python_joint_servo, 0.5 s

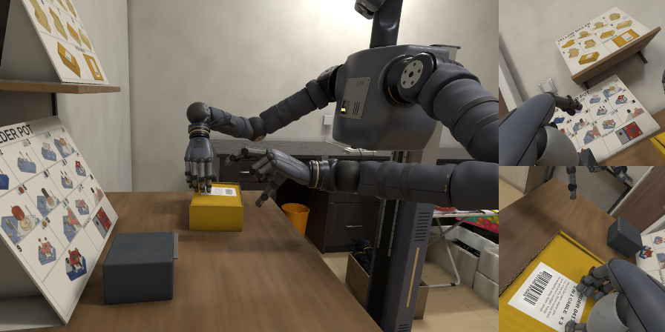R joints 51 25 -51 85 79 -78 -38, 529 -46 868, -8 0 -100, 11 99 -1, 43, tips 15 18 125, 21 76 127, 4 76 126, -13 77 123, -28 80 110. L joints 12 65 -57 135 -56 -53 108, 467 186 941, 78 -23 -58, -59 4 -81, 96, tips 15 12 123, 23 -106 124, 6 -106 125, -10 -40 66, -21 -39 59. Torso joints 680. Base. Camera 621 859 1133, -23 -95 -22, -97 22 5
right.servo_j([0.895, 0.431, -0.887, 1.491, 1.372, -1.367, -0.665])
right.gripper.move(0.043)
right.move_thumb(0.015, 0.018, 0.125)
right.move_index(0.021, 0.076, 0.127)
right.move_middle(0.004, 0.076, 0.126)
right.move_ring(-0.013, 0.077, 0.123)
right.move_little(-0.028, 0.080, 0.110)
left.servo_j([0.213, 1.139, -0.998, 2.356, -0.986, -0.929, 1.889])
left.gripper.move(0.096)
left.move_thumb(0.015, 0.012, 0.123)
left.move_index(0.023, -0.106, 0.124)
left.move_middle(0.006, -0.106, 0.125)
left.move_ring(-0.010, -0.040, 0.066)
left.move_little(-0.021, -0.039, 0.059)
torso.move(0.680)
base.move(0.000, 0.000, 0.000)

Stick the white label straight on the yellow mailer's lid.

right.servo_j([0.883, 0.632, -0.801, 1.725, 1.451, -1.404, -0.566])
right.gripper.move(0.096)
right.move_thumb(0.016, -0.012, 0.123)
right.move_index(0.021, 0.106, 0.124)
right.move_middle(0.004, 0.106, 0.126)
right.move_ring(-0.013, 0.107, 0.121)
right.move_little(-0.028, 0.104, 0.102)
left.servo_j([0.213, 1.139, -0.998, 2.355, -0.987, -0.929, 1.890])
left.move_ring(-0.010, -0.040, 0.065)
left.move_little(-0.021, -0.039, 0.060)
